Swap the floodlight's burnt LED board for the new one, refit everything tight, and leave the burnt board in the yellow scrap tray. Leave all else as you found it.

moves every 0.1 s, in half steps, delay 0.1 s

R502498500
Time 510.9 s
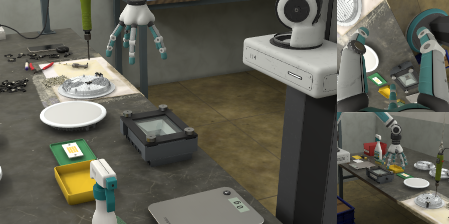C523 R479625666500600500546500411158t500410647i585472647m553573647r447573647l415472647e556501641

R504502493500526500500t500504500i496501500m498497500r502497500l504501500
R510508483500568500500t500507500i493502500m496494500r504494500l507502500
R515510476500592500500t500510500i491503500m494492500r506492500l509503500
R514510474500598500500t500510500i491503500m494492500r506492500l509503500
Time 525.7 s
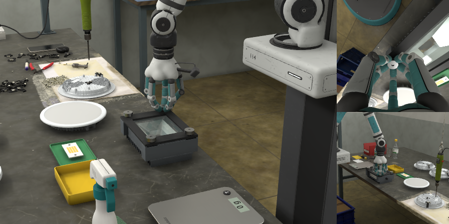C523 R498655629499600500404499470020t500481646i518495646m510514647r491515646l482495646e549504629

R505498503502398500500
R505498503502398500500
R505498503500396498500
R503498503500396498500
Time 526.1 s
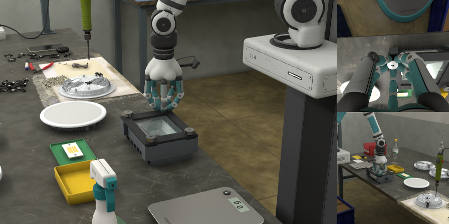C523 R498655629499600500445500417020t500481646i518495645m510514646r490515646l482495646e549504629

R503498503500398500500i488500494m493487492r506488493l511504494
R503498503500398500500
R503498503502398500500
R503498503502396500500
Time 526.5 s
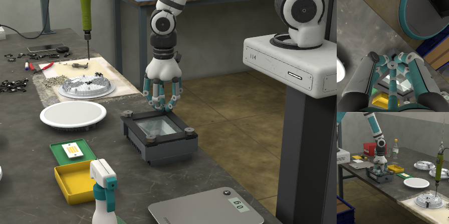C523 R499655629500600499519499402020t500481646i518495645m510514646r490515646l482494646e549504629

R503496503500396500500
R501496504500400500500
R501498504500430500500
R501498504500470500500m494487493r506489494l512506494
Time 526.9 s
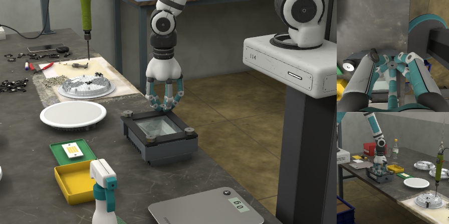C523 R499655629500600500586500449020t500481646i517494645m509514646r490514646l482494646e549504629

hold
hold
R500498502500500500500
hold
hold
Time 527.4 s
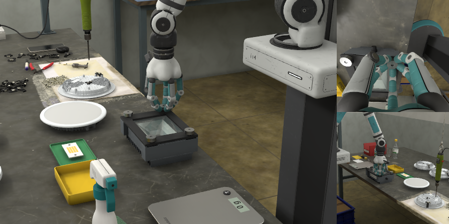C523 R499655629501600500590500456020t500481646i517494645m510514646r490514646l482494646e549504629

hold
R502498501500500500500
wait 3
R500498502500502500500t500508497i490500496m495490494r505491495l511505494
R501498504500506502500t500503498i496500498m498496497r502496498l505502497
R501498504500514502500t500500499i500500499m500501500r499500500l499500500
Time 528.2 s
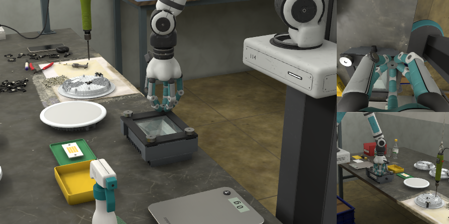C523 R499655629501600500589499455020t500480646i518494646m510513646r490514646l482494646e549504629

R501498504500528500500t500499500i501500500
R501498504500560500500m500501500r499500500
R500498502500588500500t500499500i501500500m501500500l500499500
R500498500500602500500t500498500i503499500m502502500r499501499l499499500
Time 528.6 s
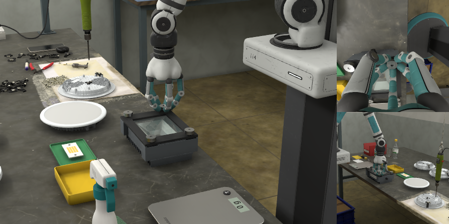C523 R499655629500600500575500434024t500479646i518494646m510515647r489516647l479494647e549504629

R500498502500604500500t500497500m502503500r498501499l497498500
R500500502500604500500t500498500r498502499l497499499
R500500502500604500500r498501499l498499500
R500498502500604500500
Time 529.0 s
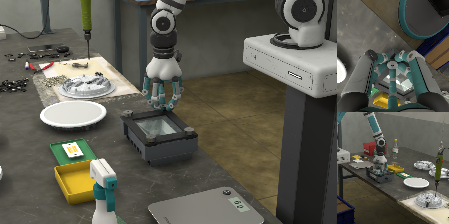C523 R499655629500600500507500400029t500476646i521493645m513517646r487518646l477493646e549504629

R502498501500604500500t500499500i502500500m502502500r499502500
R502498500500604500500i502500501m502502500r499502501
R502498500500604500500
R500498502500604500500i501499501
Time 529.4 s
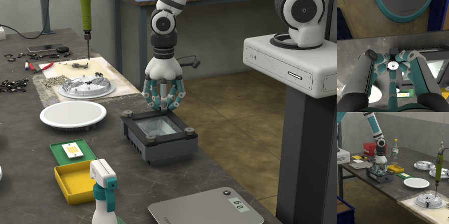C523 R499655629500600500442500419031t500476646i522493646m514519647r486519646l476492647e549504629

R500500502500604500500m500501500
R500500500500604500500
R502498500500604500500
R502498501500604500500i501500500
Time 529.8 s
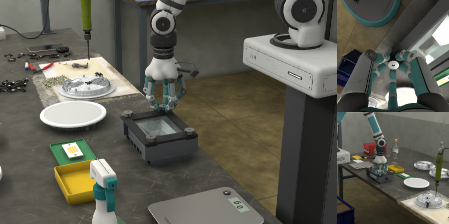C523 R499655629500600500400500494034t500475646i523492647m514520647r485520646l476492647e549504629

R502498501500604500500
R500500502500604500500
R500500502500604502500
R502498501500604502500
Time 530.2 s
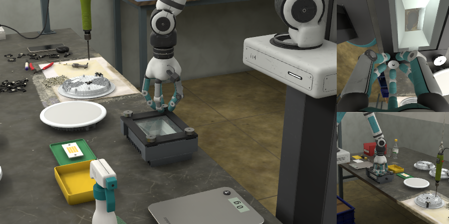C523 R499655629500600500425500567034t500475646i524492647m514520647r485520646l476492647e549504629

R502498500500604500500
R502498500500604500500
R500498502500604500500
R500498502498604500500
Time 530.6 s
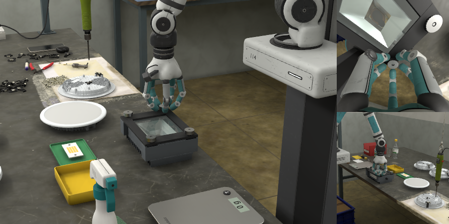C523 R499655629500600500495500600034t500475646i524492647m514520647r485520646l476492647e549504629

R502500501500604500500
R502500501500604500500
R502498500500604502500
R502498500500604500500
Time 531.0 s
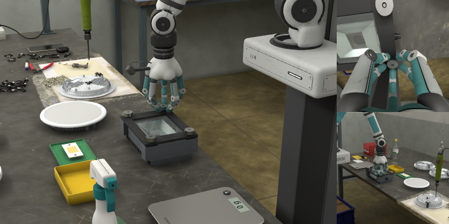C523 R499655629500600500567500574034t500475646i524492647m514520647r485520646l476492647e549504629

R500498500500574500500
R500500502500530500500
hold
hold
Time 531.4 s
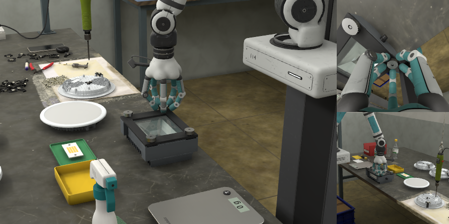C523 R499655629500600500596500530034t500475646i524492647m514520647r485520646l476492647e549504629

Ri499500500m500499500l501500500
Rt500503500i496501500m498497500r502497500l504502500
R500498502500498500500t500504500i495502500m497496500r503497500l505502500
R500498502500494500500t500504500i495502500m497496500r503496500l505502500
R502498500500478500500t500504500i495502500m497496500r503496500l505502500
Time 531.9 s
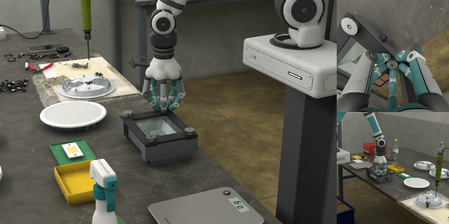C523 R499655629500600500595500530029t500478646i521493647m513518647r486518646l479493647e549504629

R502498500500458500500t500501500i495502500m497496500r503496500l501500500
R502498501500432500500i498501499m499498499r501499499l503501498
R502500501500410500500t500504498i493501496m497495497r503496497l507503496
R502500501500400500500t500508496i489502493m495492494r505493494l512505493
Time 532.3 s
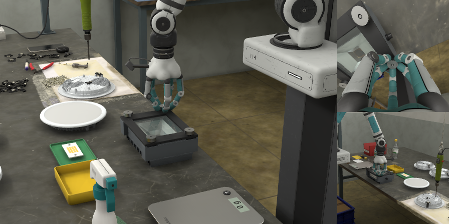C523 R499655629500600500586500552023t500479647i519495648m511515647r489515647l481493648e549504629

R502498501500396500500t500509496i487502493m494491494r506492495l513506493
R502498501500396500500t500509496i486502493m494490494r506491495l513506493
R502498501500398500500i486502493
R502496501500398500500
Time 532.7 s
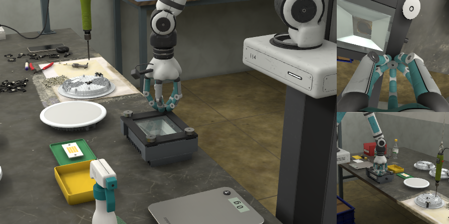C523 R499655629500600500527500596020t500481646i518495646m510514646r490514645l482493646e549504629

R502496501500398500500
R504498501500396500500
R504498501500396498500
R504498501500398498500
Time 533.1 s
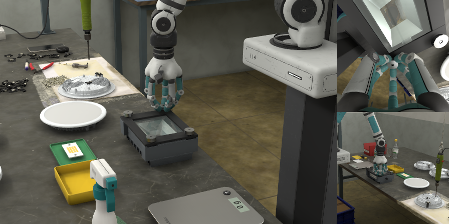C523 R498655629499600500443499582020t500481646i518495646m511514646r491515645l483494646e549504629

R504498501500398500500
R504498501500398500500
R504498501500398500500
R505498503500396500500t500508495i485501492m493490493r504490494
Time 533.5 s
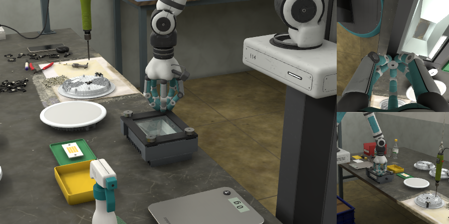C523 R498655629499600500402499519020t500481646i518495646m511514646r491515646l483494646e549504629

R505498503500396500500
R505498503501398498500
R503498503501398498500
R503496503500398500500
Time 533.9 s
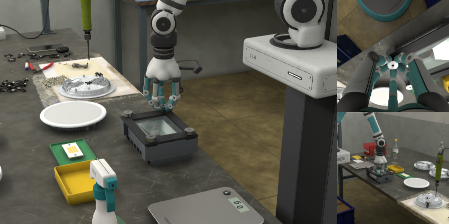C523 R498655629499600500412499452020t500482645i518495646m510515646r490515646l483495646e549504629

R503496503500398500500
R503498503500396500500
R503496503500396500500
R503496503500398500500
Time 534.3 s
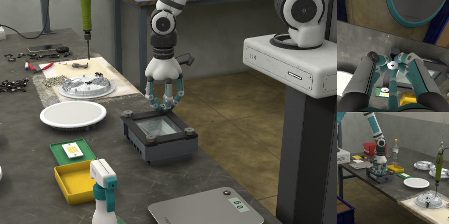C523 R499655629500600500481500402020t500482645i517495646m510515646r490515645l482495646e549504629

R503498503500398500500
R503496503500398500500
R503496503500398500500
R500498502500398500500
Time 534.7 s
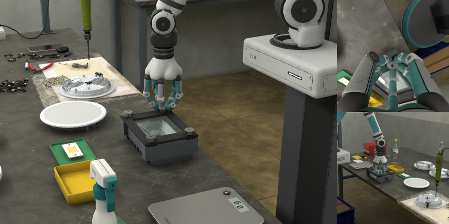C523 R499655629500600500547500412020t500481645i517495646m510515646r489515646l482494647e549504629

R500496502500428500500
R500496502500470502500
hold
R502496501500500500500t500507497i487500494m496490495r504491496l512506493
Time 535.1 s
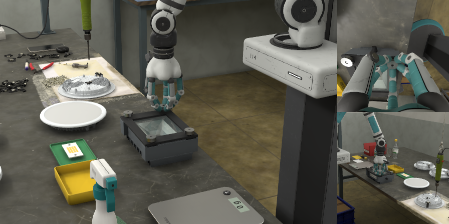C523 R499655629500600500589500455020t500481645i517495646m510514645r489515645l482494647e549504629

Rt500505498i490499496m498493497r502494498l509506495
Ri491500496m498494498l508505496
Rt500503499i496500498m499498499r501497499l504502498
R501498504500502500500t500500499i500501500m499500500r500500499l500499500
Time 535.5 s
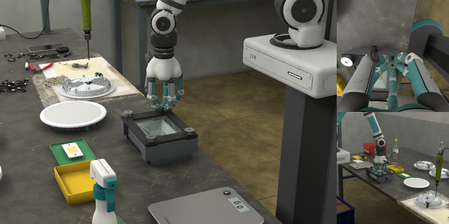C523 R499655629500600500589500455021t500481646i517494646m511514646r489515646l482494647e549504629

R500498502500510500500t500500499m500501499
R500498502500520500500t500499499i501500499r500500499l500500499
R500498502500548500500m501501499r499500499l500500499
R502498501500582500500t500498500i502499500m501501500r498501500l498499500
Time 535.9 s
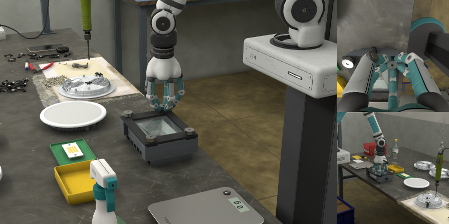C523 R499655629500600500587500450023t500479646i518495647m511515646r489516646l480494647e549504629

R502498501500600500500t500497500i503499500m502503500r498502500l497498500
R502500501500604500500t500498500r498502500
R500500502500604500500m501501500r499501500l499499500
R500498500500604500500i502499500m501502500l498500500
